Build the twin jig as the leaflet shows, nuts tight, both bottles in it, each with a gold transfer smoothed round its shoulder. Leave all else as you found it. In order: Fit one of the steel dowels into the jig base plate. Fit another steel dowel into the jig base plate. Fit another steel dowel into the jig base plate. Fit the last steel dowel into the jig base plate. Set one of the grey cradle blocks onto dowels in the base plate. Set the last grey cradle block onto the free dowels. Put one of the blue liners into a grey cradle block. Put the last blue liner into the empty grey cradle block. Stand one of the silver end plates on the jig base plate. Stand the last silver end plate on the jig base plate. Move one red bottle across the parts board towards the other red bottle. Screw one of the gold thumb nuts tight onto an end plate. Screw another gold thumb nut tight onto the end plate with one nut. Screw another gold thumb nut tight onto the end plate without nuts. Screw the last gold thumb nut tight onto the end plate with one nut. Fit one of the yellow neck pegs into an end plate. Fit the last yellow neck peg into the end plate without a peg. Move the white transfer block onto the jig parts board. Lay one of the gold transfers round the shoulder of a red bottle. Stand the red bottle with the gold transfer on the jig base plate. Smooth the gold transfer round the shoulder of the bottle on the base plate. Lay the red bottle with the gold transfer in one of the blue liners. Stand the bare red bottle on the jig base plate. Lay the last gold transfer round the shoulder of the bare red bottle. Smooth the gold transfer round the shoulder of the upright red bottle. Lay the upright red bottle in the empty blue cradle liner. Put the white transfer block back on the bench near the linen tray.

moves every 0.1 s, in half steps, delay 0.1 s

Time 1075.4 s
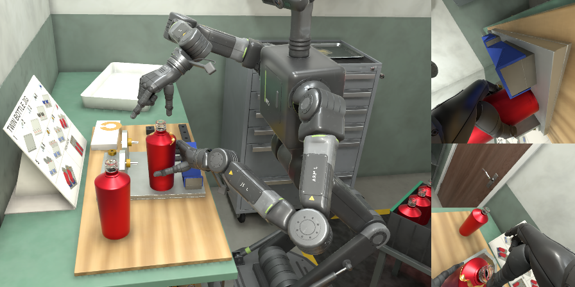C527 R460621524479598495425481436072t515487623i515605624m506544574r490540566l478539559e475587622 L467667530405530493507497400069t516496625i522409628m504414626r487410621l472396602e565662454

R450492514488496493500
R469494510491496495500
R489496507 Li498527500
hold
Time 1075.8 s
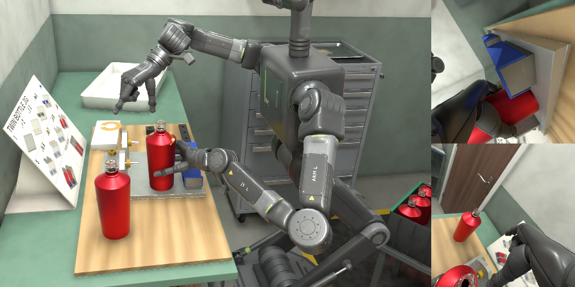C527 R451620526485598487426480436072t515488623i515606624m506544574r490540566l478539559e474591627 L467667530405530493507497400070t516496625i522407628m504413626r487410621l472396602e565662454

hold
Li499524501l500501501
hold
R506498500500498500500
R517498494500492500500 Li499527500l500502501
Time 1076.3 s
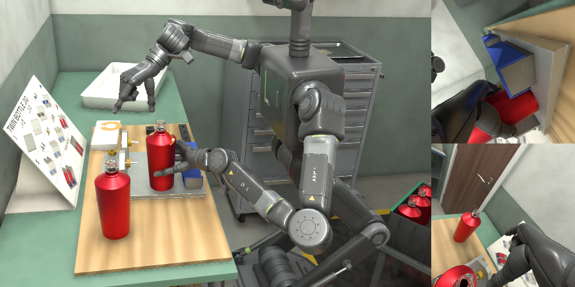C527 R451620526484598487426479436072t515487623i515606624m506544574r490540566l478539559e474591627 L467666530405530493507497400071t516496625i521407628m504414626r487410621l472396602e565662454

R530498488500484500500
R543498482500476500500
R550500480500470500500 Li499523501l500503501
R552500479500468500500
